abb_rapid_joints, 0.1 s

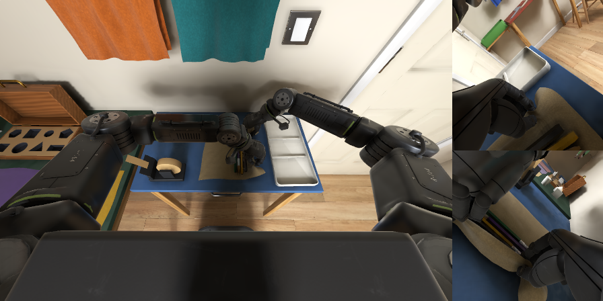R joints 66 40 -78 88 100 -60 -52, 512 -98 833, 0 0 -100, 0 100 0, 0, tips 15 36 103, 22 46 106, 5 43 104, -8 36 47, -18 35 43. L joints 71 19 -93 105 72 -50 -4, 384 -101 833, 0 1 -100, 1 100 1, 0, tips 14 -37 102, 20 -47 105, 5 -46 104, -8 -36 47, -18 -35 43. Torso joints 682. Base. Head 0 58. Camera 123 -1 1337, 53 0 -85, 0 -100 0
T_ROB_R: MoveAbsJ [65.5,40.2,-77.7,88.3,99.8,-59.7,-52.0], vmax, fine, tool0;
T_ROB_R: g_MoveTo 0.0;
T_ROB_R: Set_thumb [15.3,35.7,103.3];
T_ROB_R: Set_index [22.0,45.7,105.8];
T_ROB_R: Set_middle [4.9,42.6,104.0];
T_ROB_R: Set_ring [-8.2,36.1,46.6];
T_ROB_R: Set_little [-18.4,35.1,42.8];
T_ROB_L: MoveAbsJ [70.7,19.0,-92.9,105.0,72.4,-49.6,-4.2], vmax, fine, tool0;
T_ROB_L: g_MoveTo 0.0;
T_ROB_L: Set_thumb [13.9,-37.2,102.1];
T_ROB_L: Set_index [20.5,-47.1,104.6];
T_ROB_L: Set_middle [4.9,-46.0,103.5];
T_ROB_L: Set_ring [-8.5,-36.3,47.1];
T_ROB_L: Set_little [-18.3,-35.1,43.0];
Set_torso [681.7];
Set_base [0.0,0.0,0.0];
Set_head [0.1,58.0];

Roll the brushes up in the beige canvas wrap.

T_ROB_R: Set_thumb [15.7,53.0,95.2];
T_ROB_R: Set_index [17.4,32.9,100.1];
T_ROB_R: Set_middle [4.9,34.9,99.7];
T_ROB_R: Set_ring [-8.3,35.6,46.8];
T_ROB_R: Set_little [-18.1,35.1,42.8];
T_ROB_L: Set_thumb [15.3,-52.1,95.0];
T_ROB_L: Set_index [18.2,-37.6,100.7];
T_ROB_L: Set_middle [4.5,-39.5,100.2];
T_ROB_L: Set_ring [-8.6,-36.2,46.8];
T_ROB_L: Set_little [-18.0,-35.1,43.0];
Set_base [-0.2,0.0,0.0];
